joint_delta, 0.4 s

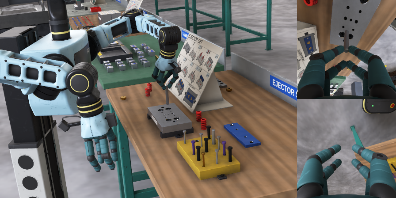R joints 51 136 -54 134 -66 68 93, 270 -451 1020, 14 1 -99, 0 100 1, 22, tips 19 -19 131, 19 19 131, -19 19 131, -19 -20 131. L joints 106 59 -104 122 -81 105 -83, 361 262 986, -19 27 -94, -81 -58 -1, 6, tips 19 11 130, 19 -12 130, -19 -6 128, -19 6 128. Torso joints 686. Base. Camera 521 -1387 1521, -13 93 -34, 99 11 -8

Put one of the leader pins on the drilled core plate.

R498498502499498500502500t500500500i500500500m500500500r500500500 L482623472559431501441494t500490496i500515493m500508496r500491496
